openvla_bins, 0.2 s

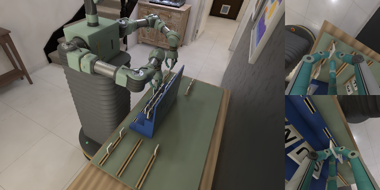R 89 -51 1112, 1 76 65, -2 -65 76, 2, tips 0 -7 146, 11 7 147, -6 2 146. L 234 -234 1343, 0 76 65, 85 -34 39, 20, tips 0 18 146, 15 -9 146, -15 -9 146. Base. Camera 804, 4 -74 -67

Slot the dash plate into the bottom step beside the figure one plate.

128 128 128 126 126 128 0 128 128 128 128 128 128 128 128 128 128 128 128 128 128 128 35 128 128 128 128 128 128 128 128 128 128 128 128
